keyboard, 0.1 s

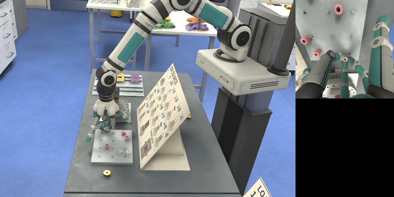R -120 759 1033, 0 100 1, -64 0 77, 10, tips 0 -12 146, 106 -34 135, 8 11 146, -8 11 146, -108 -35 134. Base. Camera 793, 4 50 87, 100 -8 0

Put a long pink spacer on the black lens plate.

> r7 x10 index -1 -1 1 little 3 1 2
